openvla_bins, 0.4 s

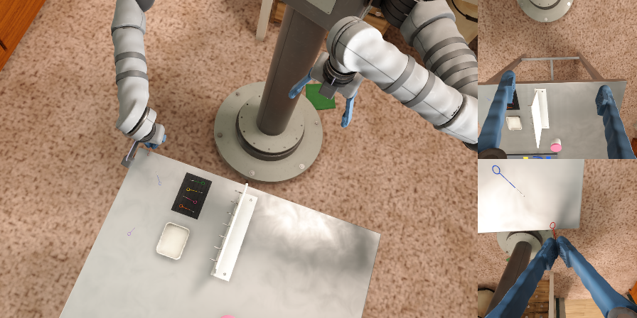R -253 -48 1295, -4 18 98, -97 -23 0, 0. L 191 -125 1045, -8 34 94, 86 50 -11, 124. Camera 1243, 8 -34 -94

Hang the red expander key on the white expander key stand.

123 138 112 128 128 128 0 128 128 128 128 128 128 255
